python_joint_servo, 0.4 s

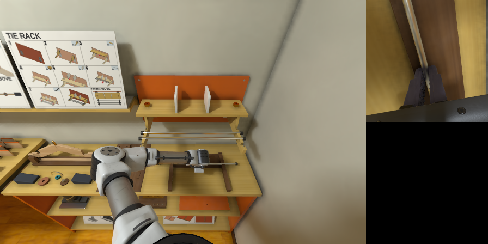R joints -45 84 116 114 -43 -64 4, 748 -80 19, 47 0 -88, 88 -1 47, 9. Torso joints 685. Base. Head 0 39. Camera 256 0 731, 78 0 -63, 0 -100 0
arm.servo_j([-0.779, 1.465, 2.029, 1.981, -0.742, -1.111, 0.077])
arm.gripper.move(0.009)
torso.move(0.685)
base.move(0.000, 0.000, 0.000)
head.move(0.000, 0.682)

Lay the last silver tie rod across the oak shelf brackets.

arm.servo_j([-0.832, 1.510, 2.000, 2.081, -0.809, -1.154, 0.085])
arm.gripper.move(0.000)
